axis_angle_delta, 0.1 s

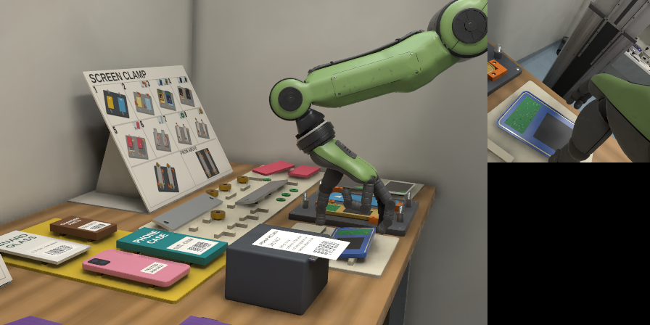R 391 -84 55, -2 -1 -100, -99 12 2, 84, tips 15 -3 124, 24 96 125, 6 96 125, -10 40 66. Base. Camera 426 898 345, 14 -97 -20, -99 -15 4

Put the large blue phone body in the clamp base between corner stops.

position: -0.3 -0.9 -1.2; rotation: -0.86 -0.03 -0.52 1.4; gripper: 8.4; thumb: 0.0 0.0 0.0; index: 0.0 0.1 0.0; middle: 0.0 0.0 0.0; ring: 0.0 0.0 -0.1
base: 0.0 0.0 0.0
